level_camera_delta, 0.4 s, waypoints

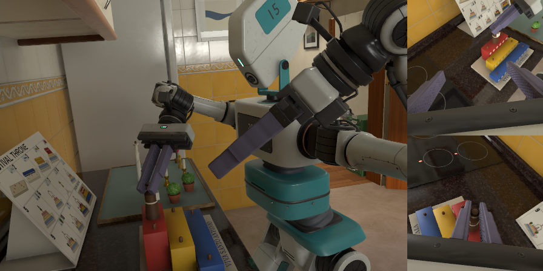R -146 264 693, -29 64 -71, -93 0 38, 16. L 44 139 482, -67 64 37, 48 0 88, 128. Base. Camera 450, -2 22 98, 100 8 0

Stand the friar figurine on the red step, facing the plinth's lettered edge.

R500500501500500500526 L500500500 B500500500
